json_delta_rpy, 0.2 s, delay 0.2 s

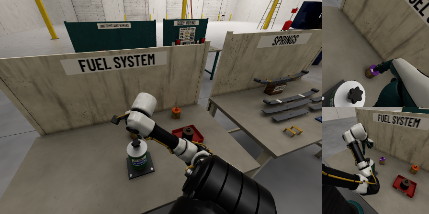R 404 -336 353, 0 0 -100, 96 -28 0, 96, tips 15 -12 123, 24 105 125, 7 107 125, -10 40 66, -21 39 59. Base. Camera 43 -75 806, 48 -64 -60, -80 -60 0

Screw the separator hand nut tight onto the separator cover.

{"arm": {"position": {"x": -0.2, "y": 0.9, "z": -0.9}}}
